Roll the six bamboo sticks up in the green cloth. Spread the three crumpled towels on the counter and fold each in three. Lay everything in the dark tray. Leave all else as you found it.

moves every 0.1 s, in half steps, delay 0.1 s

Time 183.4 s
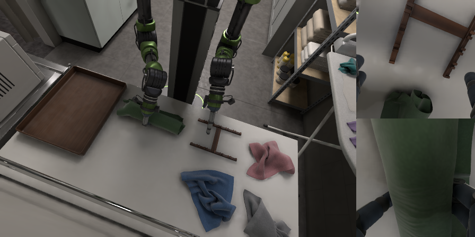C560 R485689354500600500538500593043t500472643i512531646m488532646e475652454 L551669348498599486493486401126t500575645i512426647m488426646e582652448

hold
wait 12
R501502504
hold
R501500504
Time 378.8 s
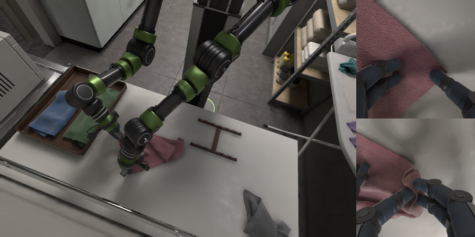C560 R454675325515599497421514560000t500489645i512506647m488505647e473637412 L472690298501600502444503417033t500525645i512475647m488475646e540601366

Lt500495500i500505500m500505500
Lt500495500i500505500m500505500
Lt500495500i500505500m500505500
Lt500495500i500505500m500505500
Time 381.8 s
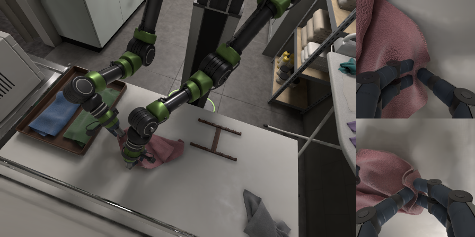C560 R455667326514599496421514560000t500489645i512506647m488505647e473637412 L478675302499600498451498413002t500510646i512490647m488492647e551623376

R507456511498506499500 L539440523497486503500
R509454512498506499500 L539442525497486503500
R509452512498506499500 L540442527498486500500
R512452513498506499500 L538444527498486500500
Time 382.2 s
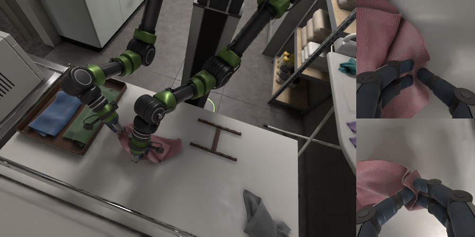C560 R456660327515599494423515562000t500489645i512506647m488505647e473638413 L483666305498600496458496409002t500510646i512490647m488492647e556629381

R510452514498508499500 L538446527496486501500
R512452515498508499500 L537448530496486501500
R513452517498508499500 L538446534496486501500
R516454521498506499500 L536446536496486501500
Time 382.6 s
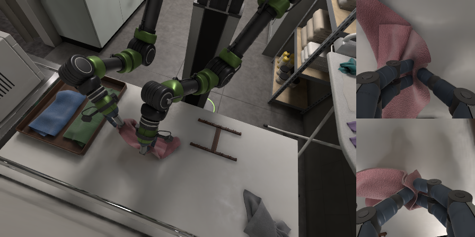C560 R457652329515598491426517565000t500489645i512505647m488505647e474638414 L490657310497600494466493406002t500510646i512490647m488492647e558633384

R516454523496506499500 L537450540494488501500
R519456526495506497500 L535452540494488501500
R520456530495508497500 L536454542494488501500
R521456534495508497500 L536454544494488501500
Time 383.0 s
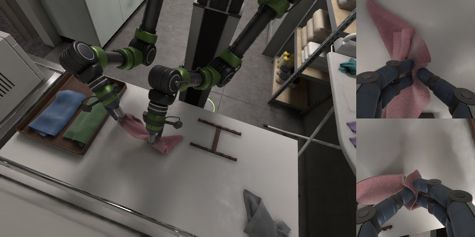C560 R461643334516598488430520568000t500489645i512505647m488505646e474639416 L496647317497599490474489404002t500510646i512490647m488492647e561636388

R524458535495508497500 L535456547494490500500
R526458539493508498500 L535458549494490500500
R527460541493508496500 L533460549496490499500
R525462539493508496500 L533466547496490501500
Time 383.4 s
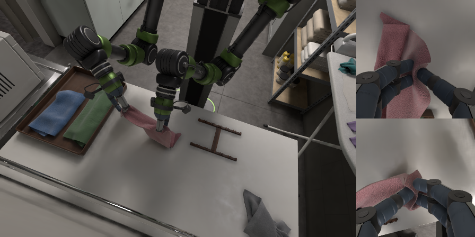C560 R465636340517597483434524571000t500489645i512505647m488505646e476642419 L502640325497599486480485403002t500510646i512490647m488492647e563639393

R522468536495506497500 L527468542496492501500
R519474526498504499500 L523478533496494501500
R515482519498504499500 L516484523
R509490510 L510492514
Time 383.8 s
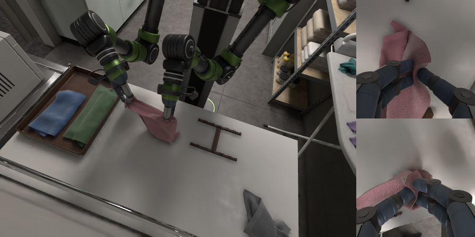C560 R467631345518596480436527572000t500489645i512505647m488505646e477643422 L506636331497599483484483403002t500510646i512490647m488492647e564640396

hold
hold
hold
hold
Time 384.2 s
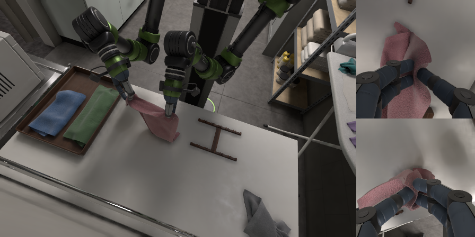C560 R468631345518596479437528573000t500489645i512505647m488505646e477643422 L506635332497599483484483403002t500510646i512490647m488492647e564640396

hold
hold
hold
hold
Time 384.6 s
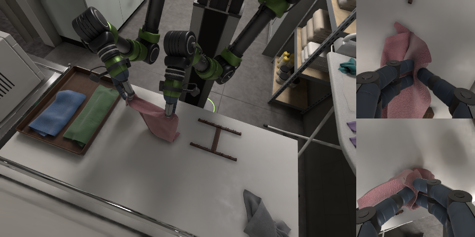C560 R468631345518596479437527573000t500489645i512505647m488505646e477643422 L506635332497599483484483403002t500510646i512490647m488492647e564640396

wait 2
R502496501 L502496501
R502488501e500490498 L502490501e500490498
R502474501e500476498 L502476501e500476500
R502458501e500460498 L502458501e500460500
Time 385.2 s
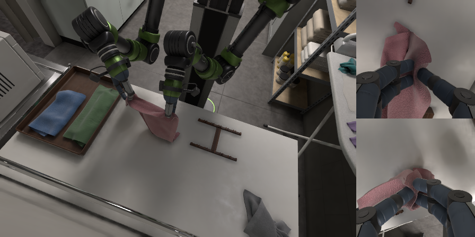C560 R468629345518596479437527573000t500489645i512505647m488505646e477642422 L506633332497599483484483403002t500510646i512490647m488492647e564639396

R503444503e497448495 L504444501e497448497
R503434503e496444493 L504434501e493444496
R503438503e496444493 L504438501e495444497
R502446501e499446496 L502446501e498448499
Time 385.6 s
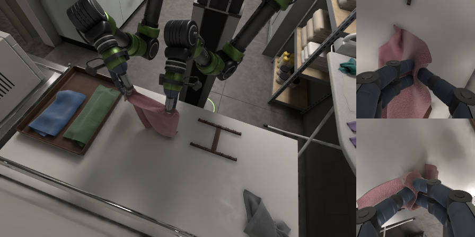C560 R468620345518596479437528573000t500489645i512505647m488505646e477632421 L506624332497599483484483403002t500510646i512490647m488492647e563630395

R502448501e500448498 L502450501e500448500
R502448501e500448498 L502448501e500448500
R502446501e500448498 L502448501e500448500
R502448501e500448500 L503450503e500450500
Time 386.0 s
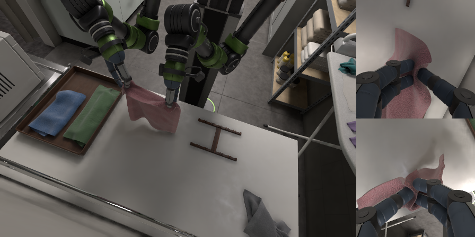C560 R468609345518596479437527573000t500489645i512505647m488505646e477623421 L506614332497599483484483403002t500510646i512490647m488492647e563620395

R502450501e500450500 L503452503e500450502
R503458503e503452505 L504458501e505452503
R503472503e504464507 L504470501e505464503
hold
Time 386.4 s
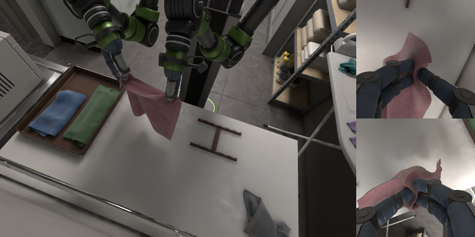C560 R468603345518596479437527573000t500489645i512505647m488505646e477615422 L506607332497599483484483403002t500510646i512490647m488492647e564612396

L502496501
hold
hold
hold
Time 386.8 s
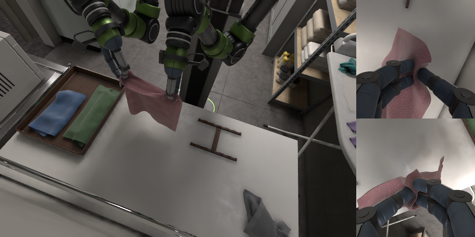C560 R468602345518596479437527573000t500489645i512505647m488505646e477615422 L506606332497599483484483403002t500510646i512490647m488492647e564612396

hold
hold
hold
hold
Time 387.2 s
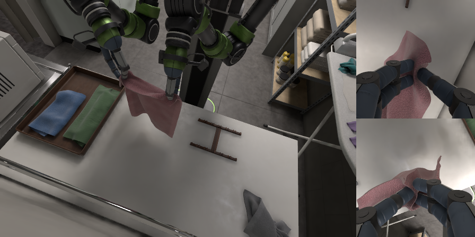C560 R468602345518596479437527573000t500489645i512505647m488505646e477615422 L506606332497599483484483403002t500510646i512490647m488492647e564612396

hold
hold
hold
hold
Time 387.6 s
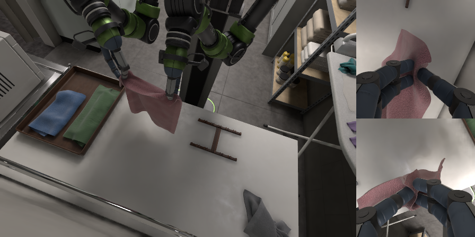C560 R468602345518596479437527573000t500489645i512505647m488505646e477615422 L506606332497599483484483403002t500510646i512490647m488492647e564612396

hold
hold
hold
hold
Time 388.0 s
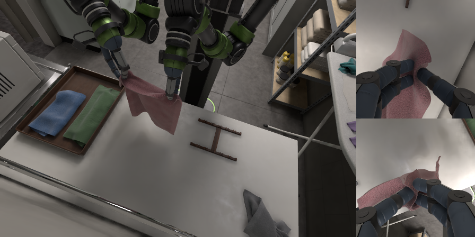C560 R468602345518596479437527573000t500489645i512505647m488505646e477615422 L506606332497599483484483403002t500510646i512490647m488492647e564612396

hold
hold
hold
hold
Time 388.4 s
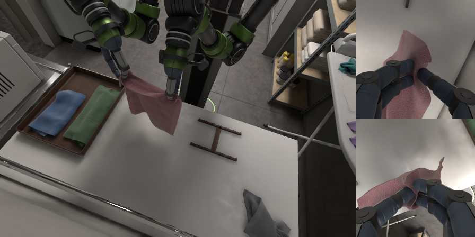C560 R468602345518596479437527573000t500489645i512505647m488505646e477615422 L506606332497599483484483403002t500510646i512490647m488492647e564612396

hold
hold
hold
hold
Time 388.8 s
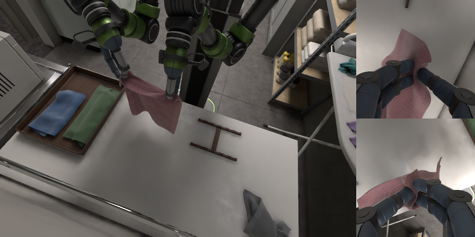C560 R468602345518596479437527573000t500489645i512505647m488505646e477615422 L506606332497599483484483403002t500510646i512490647m488492647e564612396

hold
hold
hold
hold
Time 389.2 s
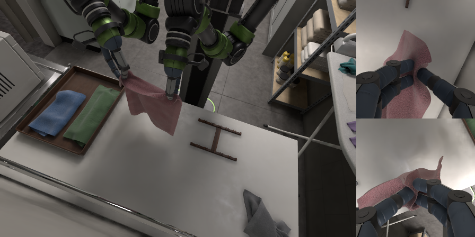C560 R468602345518596479437527573000t500489645i512505647m488505646e477615422 L506606332497599483484483403002t500510646i512490647m488492647e564612396

hold
hold
hold
hold
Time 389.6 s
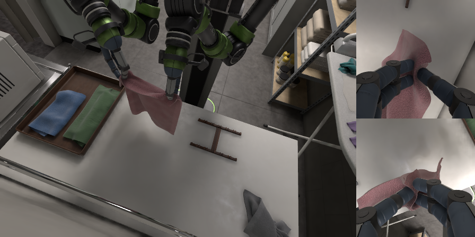C560 R468602345518596479437527573000t500489645i512505647m488505646e477615422 L506606332497599483484483403002t500510646i512490647m488492647e564612396

hold
hold
hold
hold
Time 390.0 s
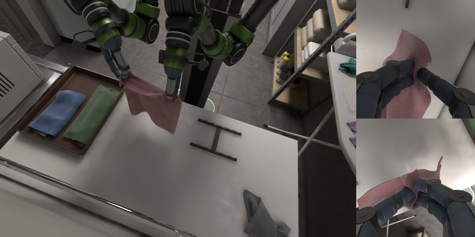C560 R468602345518596479437527573000t500489645i512505647m488505646e477615422 L506606332497599483484483403002t500510646i512490647m488492647e564612396

hold
hold
hold
hold
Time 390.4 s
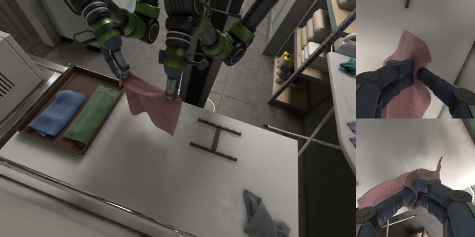C560 R468602345518596479437527573000t500489645i512505647m488505646e477615422 L506606332497599483484483403002t500510646i512490647m488492647e564612396

hold
hold
hold
hold
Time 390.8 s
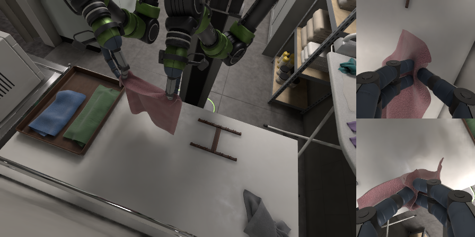C560 R468602345518596479437527573000t500489645i512505647m488505646e477615422 L506606332497599483484483403002t500510646i512490647m488492647e564612396

hold
hold
hold
hold
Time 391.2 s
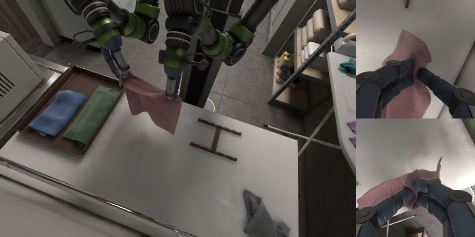C560 R468602345518596479437527573000t500489645i512505647m488505646e477615422 L506606332497599483484483403002t500510646i512490647m488492647e564612396

hold
hold
hold
hold
hold
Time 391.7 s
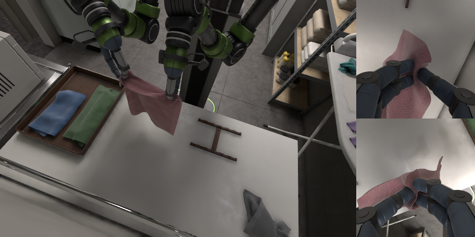C560 R468602345518596479437527573000t500489645i512505647m488505646e477615422 L506606332497599483484483403002t500510646i512490647m488492647e564612396

hold
L505498503
R504498507 L506498509498500500500
R506498517 L508498516
R510498530501500498500 L514500529496500499500
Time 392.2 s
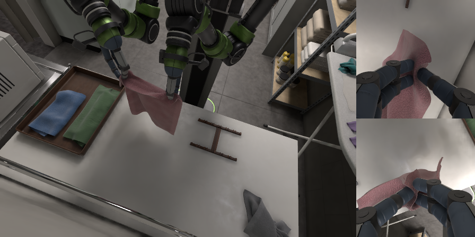C560 R468602347518596479437528573000t500489645i512505647m488505646e477615423 L507606334497598483484482403002t500510646i512490647m488492647e564612397

R513500544 L519500543496500499500
R514502556501498496500 L524502554494502500500
R516502562501498496500 L526502559494502501500
R519504565503498495500 L527504563494502501500
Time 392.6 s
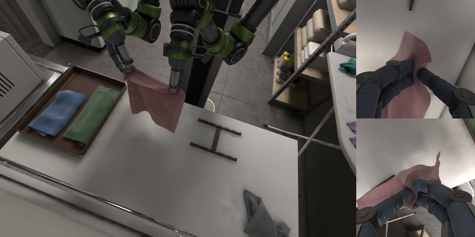C560 R470602355520596480437529572000t500489645i512505647m488505646e479617428 L510606341496598479483479404002t500510646i512490647m488492647e568615402

R521506565 L527506563494502501500
R521508565503498495500 L527508563494504500500
R520508563 L527508563494504500500
R520510563503498495500 L527508563494504500500
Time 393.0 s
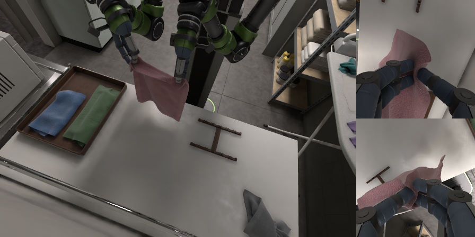C560 R474604366523595481437530572000t500489645i512505647m488505646e483620436 L514608352495597476481475405002t500510646i512490647m488492647e574619409

R520514563503498495500 L524512562494504501500
R522520560 L524518560492504502500
R520526555501498496500 L522524554
R512538532502498500500 L514536531496500499500
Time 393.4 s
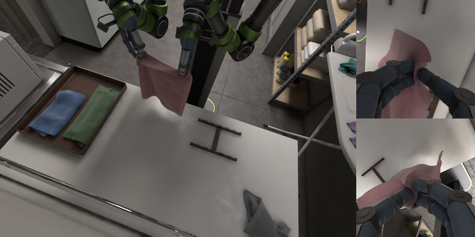C560 R477607376526595482437531572000t500489645i512505647m488505646e488623445 L517610363493596472480471407002t500510646i512490647m488492647e583622416

R502550508501496504500 L506546507498498499500
R494556485502496508500 L497554482500494500500
R491556471501494510500 L494554469500492500500
R490550461502494514500 L492550461500492500500
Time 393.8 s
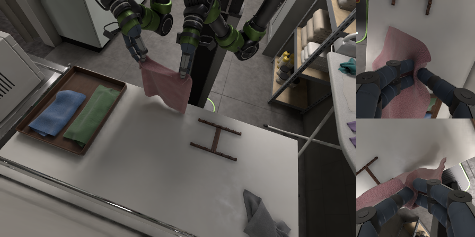C560 R477617374523596484434528570000t500489645i512505647m488505646e492624450 L517620361495596471482470406002t500510646i512490647m488492647e588623418

R489546455500492516500 L491546457500492500500
R488540452500492516500 L490540455500492500500
R485536450498492517500 L489536451502492500500
R485534448498492517500 L489534449502492500500
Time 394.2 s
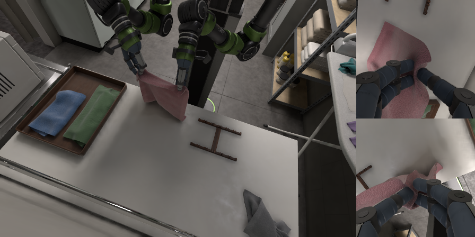C560 R474625366514598485429521567000t500489645i512505647m488505646e491623447 L514627353496596472486471405002t500510646i512490647m488492647e587623416

R484532446500490516500 L489534449500492500500
R486532444500490516500 L491534449500492500500
R486532444501492518500 L491534449500492500500
R484532446503492518500 L490532447500492500500
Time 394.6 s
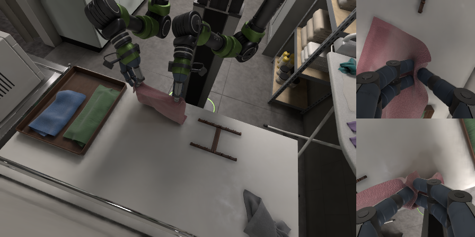C560 R472631356505599486423513563000t500489645i512505647m488504646e489622442 L512633344497596472491472404002t500510646i512490647m488492647e584622413

R484532446502492516500 L491532449500492500500
R484532446504490515500 L491534449
R484534446503492514500 L491536449500494500500
R482536447505492513500 L491536449498494500500
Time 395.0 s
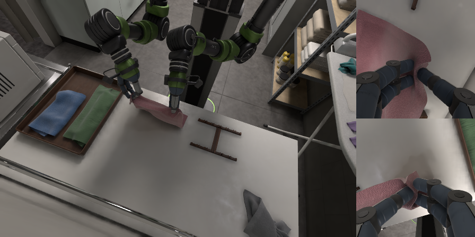C560 R469637347498599488419505559000t500489645i512505647m488504646e488621435 L509639335498596473494472404002t500510646i512490647m488492647e581621410

R483536449505492513500 L491536449498494500500
R483536449506492515500 L491536449498494500500
R483536449506492515500 L491536449498494499500
R483536449506492515500 L491536449498494499500
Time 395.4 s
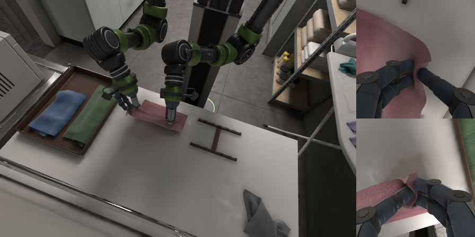C560 R466644337491599492417497555000t500489645i512505647m488504646e486619428 L506645326499596472497472404002t500510646i512490647m488492647e578620406

R481536449505490513500 L493536448498494499500
R481536449505490513500 L493536448
R481536449505492513500 L493536448498496500500
R481536449506492515500 L493538448496494499500
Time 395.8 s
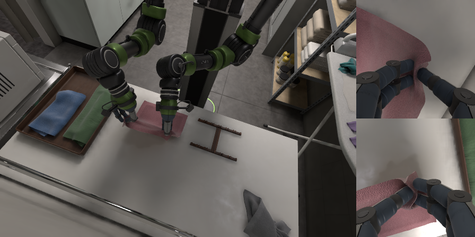C560 R463650328485599495414489550000t500488645i512505647m488504646e485615420 L504652318499596471499471404002t500510646i512490647m488492647e574617402

R481536449506492515500 L493538450
R482534453505492513500 L494534452496496499500
R483530457505492511500 L495530456
R486524469504494509500 L497522466498496499500
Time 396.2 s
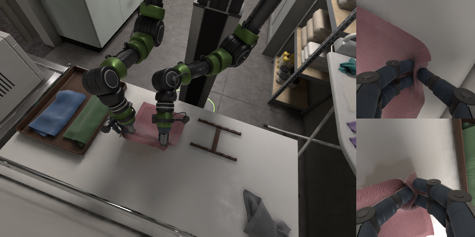C560 R461656320479598497413483546000t500488645i512505647m488503646e483611412 L501657311500595469501469405002t500510646i512490647m488491647e570615398

R488516478 L502516477
R491508490501498506500 L505508486
L509504494
hold
